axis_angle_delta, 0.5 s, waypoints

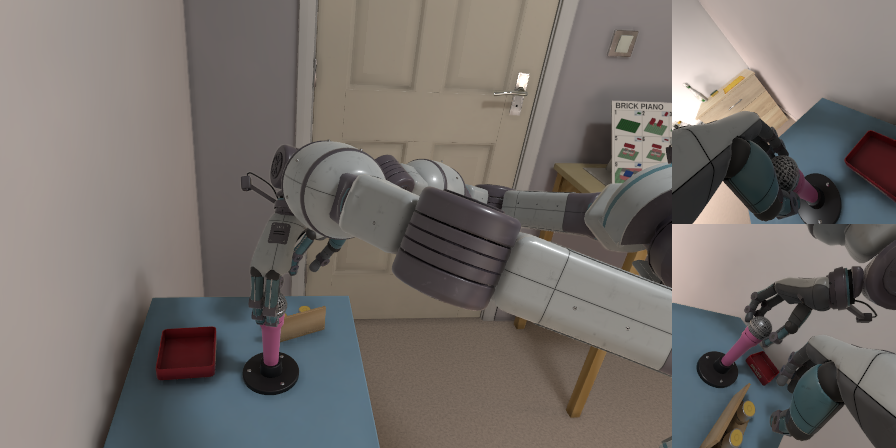R 756 -231 165, 38 0 -92, 75 58 31, 39, tips 21 28 153, 33 88 155, 9 88 154. L 797 -75 175, 0 0 -100, -5 -100 0, 54, tips 22 -20 153, 30 -95 155, 6 -94 155. Camera 648 692 781, 4 -87 -48, -99 -9 6

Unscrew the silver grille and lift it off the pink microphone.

right position: 0.0 0.0 0.0; rotation: -0.89 0.33 -0.31 0.1; gripper: 3.9; thumb: 0.0 0.0 0.0; index: 0.0 0.0 0.0; middle: 0.0 0.0 0.0
left position: 0.0 -0.2 0.0; rotation: 0.00 0.00 -1.00 65.0; gripper: 6.1; thumb: -0.1 0.3 0.0; index: 0.0 -0.4 0.0; middle: 0.0 -0.4 0.0
